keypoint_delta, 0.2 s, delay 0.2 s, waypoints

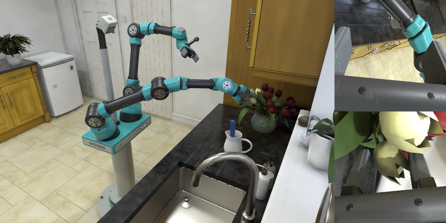R 480 607 1303, 87 49 -7, 50 -84 20, 43. L 147 422 1618, 27 29 -92, -76 -51 -39, 94. Camera 1748, -1 46 89, 100 3 0

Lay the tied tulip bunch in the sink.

R484461531498493475491510460 L500500500
